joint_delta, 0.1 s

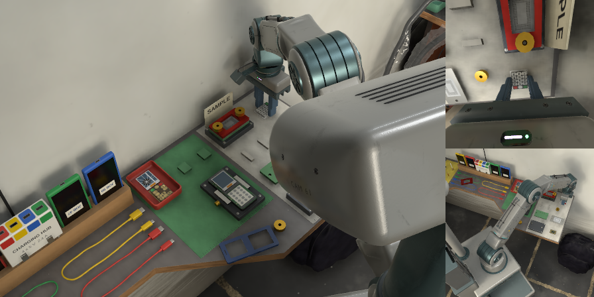R joints -14 51 -11 73 11 57 58, 684 89 15, 0 1 -100, 84 54 0, 33. Torso joints 460. Base. Camera -244 313 952, 65 -8 -75, -16 -99 -4

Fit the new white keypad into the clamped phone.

R500495499496499509501495 B500500500
